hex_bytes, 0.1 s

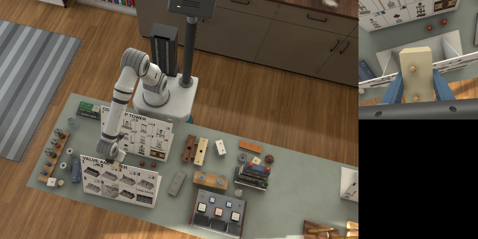R -268 1374 387, 3 100 6, 92 0 -39, 43. Base. Camera 2474, 2 92 40, 100 -3 0

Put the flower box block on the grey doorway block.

8596B78307F77F9909B19800800800
